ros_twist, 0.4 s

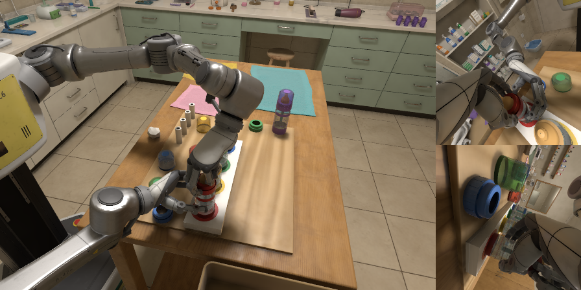R 686 60 939, 90 27 -34, -29 96 0, 47, tips 13 18 134, 24 81 135, 6 82 136, -11 82 131. L 693 60 1009, 1 0 -100, 34 94 0, 47, tips 13 -18 134, 25 -81 136, 6 -81 135, -12 -47 60. Base. Camera 858 -357 1499, -24 73 -64, 94 33 2

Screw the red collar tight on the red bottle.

right_twist: {linear: {x: 0.000, y: -0.003, z: 0.000}, angular: {x: 0.00, y: 0.00, z: 0.00}}
right_gripper: {position: 0.032}
right_thumb: {thumb_x: 0.000, thumb_y: 0.000, thumb_z: 0.000}
right_index: {index_x: 0.000, index_y: 0.000, index_z: 0.000}
right_middle: {middle_x: 0.000, middle_y: 0.000, middle_z: 0.000}
right_ring: {ring_x: 0.000, ring_y: 0.000, ring_z: 0.000}
left_twist: {linear: {x: 0.001, y: -0.003, z: 0.001}, angular: {x: -0.02, y: 0.01, z: -0.80}}
left_gripper: {position: 0.032}
left_thumb: {thumb_x: 0.000, thumb_y: 0.000, thumb_z: 0.000}
left_index: {index_x: 0.000, index_y: 0.000, index_z: 0.000}
left_middle: {middle_x: 0.000, middle_y: 0.000, middle_z: 0.000}
left_ring: {ring_x: 0.000, ring_y: 0.000, ring_z: 0.000}
cmd_vel: {linear: {x: 0.000, y: 0.000}, angular: {z: 0.002}}
